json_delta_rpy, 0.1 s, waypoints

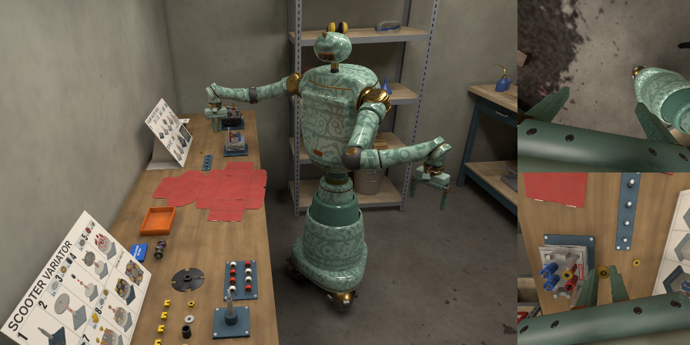R 424 -489 144, 2 0 -100, 94 -34 2, 19. L 154 573 83, 0 0 -100, 0 -100 0, 110. Base. Camera 1354 1135 832, -53 -72 -46, -79 61 -4

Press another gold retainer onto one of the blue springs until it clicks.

{"right": {"position": {"x": -63.0, "y": 26.2, "z": 13.5}, "rotation": {"roll": 0.9, "pitch": 1.0, "yaw": -9.0}, "grip": 0.00}, "left": {"position": {"x": 0.7, "y": 0.4, "z": 0.8}}, "base": {"forward": -0.7, "left": -0.2, "turn_left": 0.0}}
